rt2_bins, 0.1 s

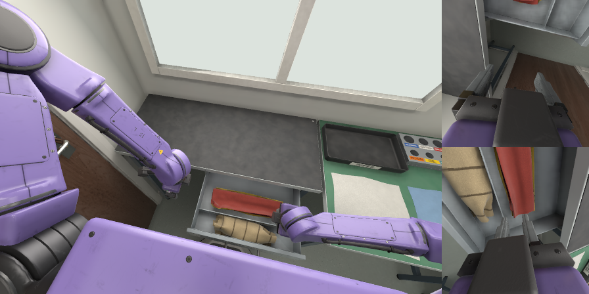R 295 -169 774, 28 -1 -96, 96 -1 28, 30. L 319 215 857, 15 18 -97, -99 1 -15, 90. Base. Head 12 58. Camera 117 15 1477, 52 11 -85, 21 -98 0

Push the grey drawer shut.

0 128 128 128 128 128 128 173 128 128 128 128 128 128 11 128 128 128 128 128
